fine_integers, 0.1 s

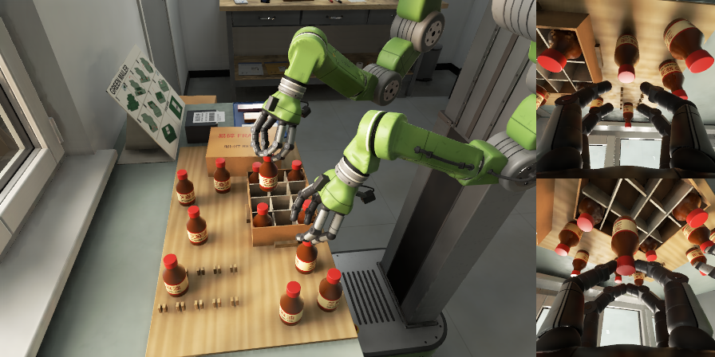R 465 14 996, 40 26 -88, -54 84 0, 19, tips 18 -17 146, 18 18 146, -18 6 142, -18 -4 142. L 399 204 932, 47 1 -88, -4 100 -1, 39, tips 18 27 147, 18 -28 147, -18 -26 146, -18 27 147. Base. Camera 538 655 1454, -10 -76 -64, -99 12 1
46470,1357,99559,-7533,25500,1904,1944,1837,-1695,14600,1842,1849,14620,-1842,562,14171,-1842,-426,14152,39898,20433,93177,-497,26547,25,3890,1835,2739,14680,1842,-2751,14669,-1842,-2630,14629,-1842,2667,14657,0,0,0

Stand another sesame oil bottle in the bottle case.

43407,294,99284,-7929,25518,1916,481,1833,1127,13208,1842,-2060,12427,-1842,-1813,12744,-1842,1962,12632,39849,20570,93128,-567,26473,137,3900,1835,2762,14675,1842,-2734,14671,-1842,-2593,14656,-1842,2642,14629,-3,7,0
